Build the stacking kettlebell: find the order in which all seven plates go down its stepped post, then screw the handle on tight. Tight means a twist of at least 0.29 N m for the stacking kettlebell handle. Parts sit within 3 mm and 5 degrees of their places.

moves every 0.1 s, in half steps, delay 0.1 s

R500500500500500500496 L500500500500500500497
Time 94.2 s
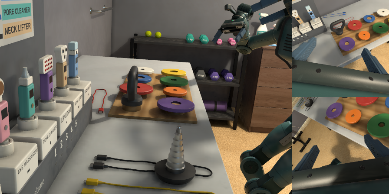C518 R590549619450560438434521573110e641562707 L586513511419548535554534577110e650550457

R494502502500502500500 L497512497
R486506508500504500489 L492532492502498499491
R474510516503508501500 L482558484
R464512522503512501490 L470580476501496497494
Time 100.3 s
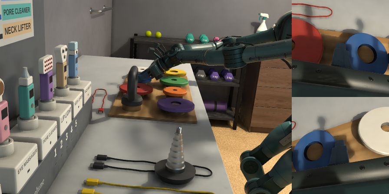C518 R499600648422561514518500598000e610561672 L494598616422560515518500598000e584552551

R509428461 L522428530
R518408460 L529410527
R526398458 L537398525
R534388457 L542388521
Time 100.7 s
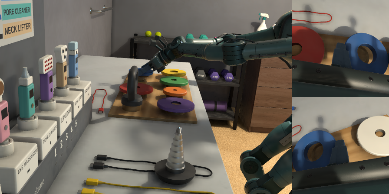C518 R501590648422561515518499598000e610557675 L496587616422561515519500598000e582548546

R539388459 L547386519
R543390458 L549388518504508500500
R542396460 L549396518
R536414463 L545414518
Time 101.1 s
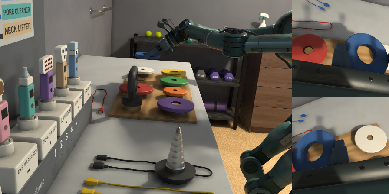C518 R508569646422561515518499598000e611550681 L503567614422561515519500598000e580538539

R528436464496490502500 L537434519
R516462467 L525462522
hold
hold
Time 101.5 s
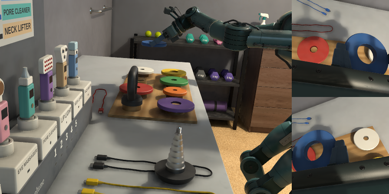C518 R514557644423562515518499598000e611545683 L508555613422561515519501598000e579533535

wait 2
L511490526505506502500
B501502506
B503505516
B506510528
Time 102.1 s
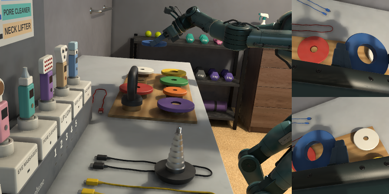C518 R514557644423562514518499598000e611545683 L508555612422561514518501598000e579533535

B508514539
B510518549
B511520558
B512523566
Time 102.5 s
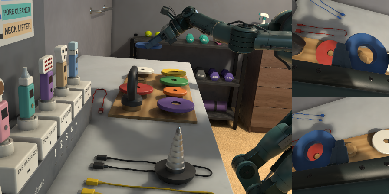C518 R504557621422562506507499600000e597545670 L502555589421561506508501600000e581533520

B513525573
B514528578
B514528580
B515529582
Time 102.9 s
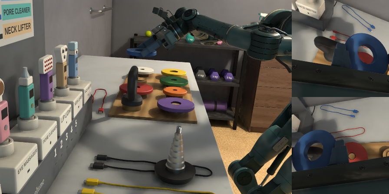C518 R494557575422562490487499599000e575545642 L499555543421561489487501599000e590533492

B515529582
B514528579
B513526575
B513524570
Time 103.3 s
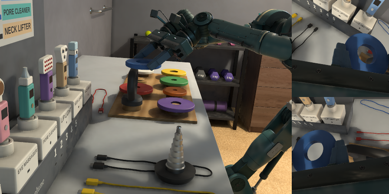C518 R494557521427562472464499593000e557545605 L506555491426561471464501593000e607533462

B512522563
B510519553
B508516544
B506511533
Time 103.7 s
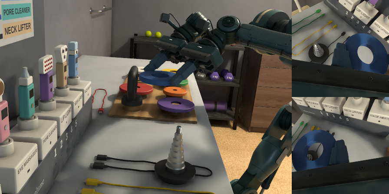C518 R503557479433562459447499585000e549545573 L521555451433561458448501585000e625533443

B505507523
B503503511
hold
hold
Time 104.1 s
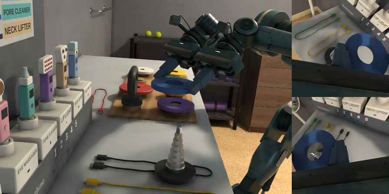C518 R509557463436562454441499581000e548545560 L528555437436561453442501581000e633533436

hold
hold
R528500468 L493500514
R531510456 L496510502
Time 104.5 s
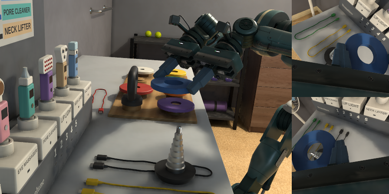C518 R509557464436562454441499581000e548545561 L528555438436561453442501581000e633533436

R537526438 L500526485504508505500
R540536426 L502536473
R542542421493492499500 L504544468
R542540425 L501542471
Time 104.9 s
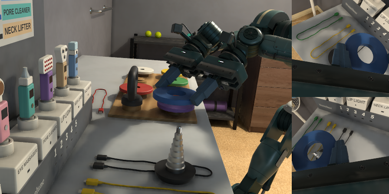C518 R511563456436562454441499581000e550547554 L530561430436561454442500581000e637536432

R540532435e521504458 L499532483
R536520447e513490470 L497520497
R532504462 L492506512
hold
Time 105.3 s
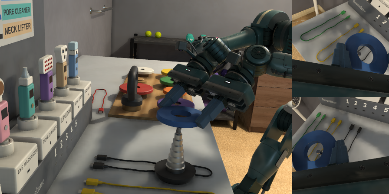C518 R513572447436561454442499581000e554548546 L532570421436561454442501581000e641541429

hold
hold
R525502476 L482500525
R522516475 L480514524
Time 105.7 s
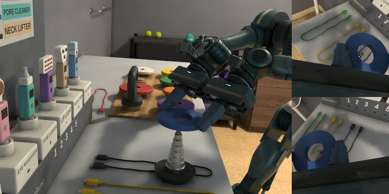C518 R513573446436561454442500581000e555548546 L532571420436561454442500581000e641541429

R522538475 L480536524
R524552474e507518495 L481552526
R526564476e507516495 L484566529
R526568476e508518494 L485568530
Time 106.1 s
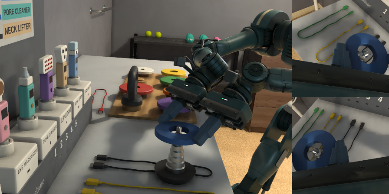C518 R512583446435561454442499581000e556551545 L531581419436561454442501581000e641545430

R528564475e512522493 L485564530
R529558477e509514492 L486558532
R529544477e509510490 L485544530505508507500
R529528477 L483528531
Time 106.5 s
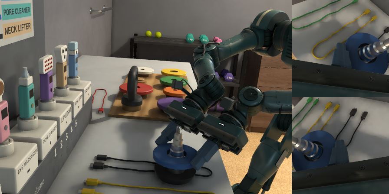C518 R512598445435561454442499581000e557554545 L531596419436561454442501581000e641553432

R531518476 L484516529
R529512477 L483512531
R528508475 L485508530
R528502475 L483500531
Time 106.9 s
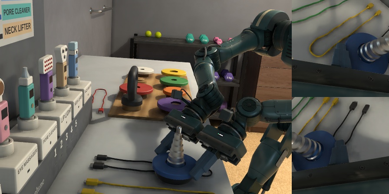C518 R512604445435561454442499581000e558557544 L531602419435561454442500581000e641556434

L483496531
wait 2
R526496480494492496500 L487496525
R521496484497492497500 L489496520503506503500
R512494493499494498500 L495494509501504502500
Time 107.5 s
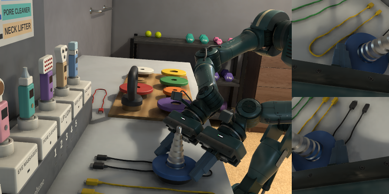C518 R512604445435561454442500581000e559557544 L531602419435561454442500582000e641557434

R502490504499498498500 L501488497501502502500
R495468509 L504468489501500502500
R491442510500500500500 L507442486500498500500
R491422510 L508422488
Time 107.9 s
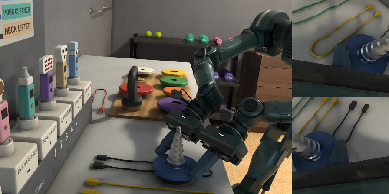C518 R512602446436561454442500581000e557556545 L532599418435560454442500582000e642555433

R495410509 L506410493e508452479
R497400512 L504400498
R498400520 L503402507
R499408533 L504412524
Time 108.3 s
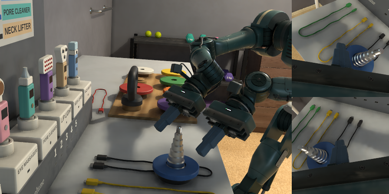C518 R511584448436561454442499581000e553548548 L533581417435561454442500581000e643546429

R498414546e474456546 L506420539
R500418556500498500500 L507426551502498499500
R501426558 L507436556
R500444550 L505452548
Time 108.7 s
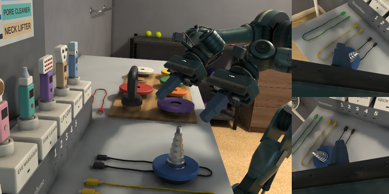C518 R511565457436561454441500581000e548539557 L534564424436561454442500581000e642539428

R501462537 L504466535
R502480519 L501482517
R501492506
hold
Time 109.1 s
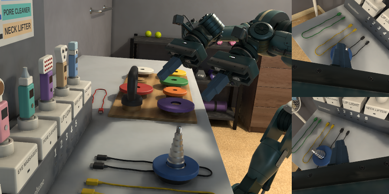C518 R511556465436561453441500581000e546536565 L536556432436561454441500581000e640535429

hold
hold
hold
B500500498
B500500493
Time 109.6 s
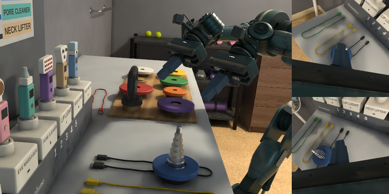C518 R511556465436561454441500581000e546536565 L535556432436561454441500581000e640535430

B500500486
L501500502 B500500478
B500500470
B500500462
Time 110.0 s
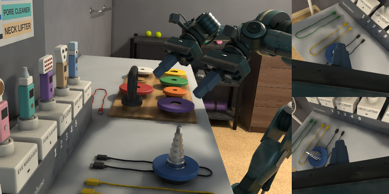C518 R508556473434561457445500583000e547536569 L530556438434561457445500584000e636535431

B500500456
B500500449
B500500443
B500500437
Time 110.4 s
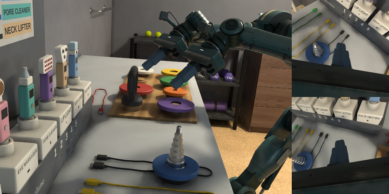C518 R499556495429561466457500590000e551536584 L517556457429561466457500590000e622535435

B500499431
B500499428
B499500423
B499500419
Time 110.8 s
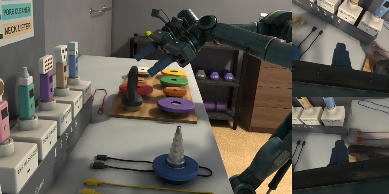C518 R493556529423561481476500597000e560536605 L503556489423561481476500597000e602535446

B500500417
B500500415
B500500414
B500500413
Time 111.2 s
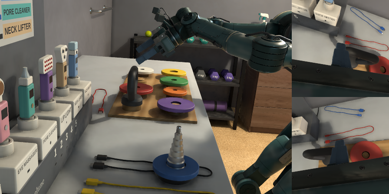C518 R495556571421561500500500600000e578536629 L495557530421561500500500600000e580535464

B500500414
B500500414
B500500415
B500500417
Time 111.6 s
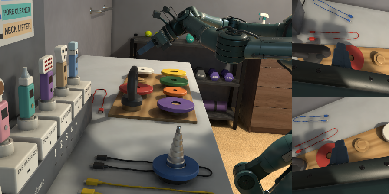C518 R507556613424561520525500597000e603536648 L497556573424561520525500597000e563535488

B500500420
B500500425
B500500427
B499500433
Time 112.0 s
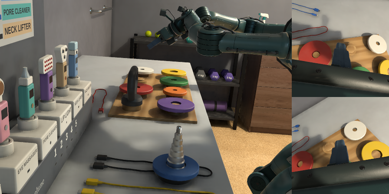C518 R527556648430561537546500589000e629536659 L508556611430561537547500588000e553535513

B499499438
B500499444
B500500450
B500501458
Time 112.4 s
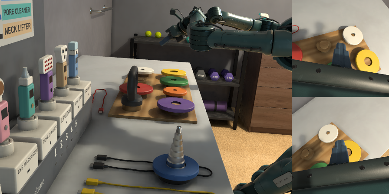C518 R548556670438561548561500579000e651536664 L523556638438561549561500579000e549535535

B500500465
B500500471
B500500479
B500500486
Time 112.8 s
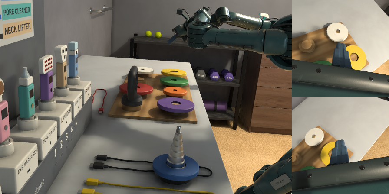C518 R561556681443561554569500573000e664536665 L532556651443561554569500572000e549535547

hold
hold
hold
hold
